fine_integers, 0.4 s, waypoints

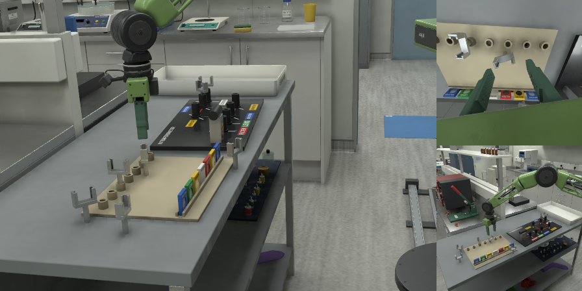R 1055 340 114, 0 0 -100, -5 -100 0, 62. Base. Camera 1026 1771 546, -10 -94 -32, -99 12 -6
105476,34022,11428,31372,-798,35,6231,0,0,0

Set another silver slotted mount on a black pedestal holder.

105787,35082,10680,31392,-200,50,6231,7,11,0
